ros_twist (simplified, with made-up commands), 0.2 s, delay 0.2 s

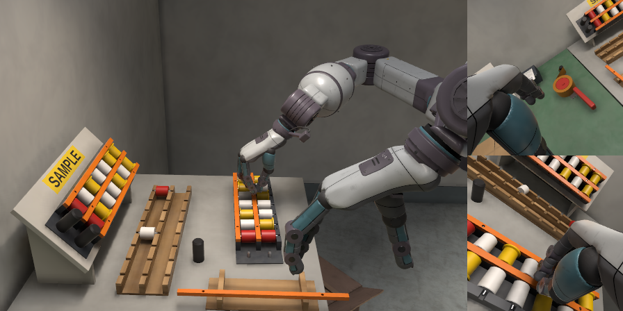R 640 -264 76, 0 0 -100, 100 6 0, 0, tips 22 51 153, 33 65 155, 9 64 154. L 520 398 335, 0 0 -100, -100 0 0, 119, tips 22 14 152, 30 -130 154, 6 -130 154. Base. Camera 654 929 726, 4 -91 -42, -100 -4 0

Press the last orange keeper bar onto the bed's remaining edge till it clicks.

right_twist: {linear: {x: 0.000, y: 0.000, z: 0.000}, angular: {x: 0.00, y: 0.00, z: 0.00}}
right_gripper: {position: 0.000}
right_thumb: {thumb_x: 0.000, thumb_y: 0.000, thumb_z: 0.000}
right_index: {index_x: 0.000, index_y: 0.000, index_z: 0.000}
right_middle: {middle_x: 0.000, middle_y: 0.000, middle_z: 0.000}
left_twist: {linear: {x: 0.000, y: 0.000, z: 0.000}, angular: {x: 0.00, y: 0.00, z: 0.00}}
left_gripper: {position: 0.119}
left_thumb: {thumb_x: 0.000, thumb_y: 0.000, thumb_z: 0.000}
left_index: {index_x: 0.000, index_y: 0.000, index_z: 0.000}
left_middle: {middle_x: 0.000, middle_y: 0.000, middle_z: 0.000}
cmd_vel: {linear: {x: 0.000, y: 0.000}, angular: {z: 0.00}}
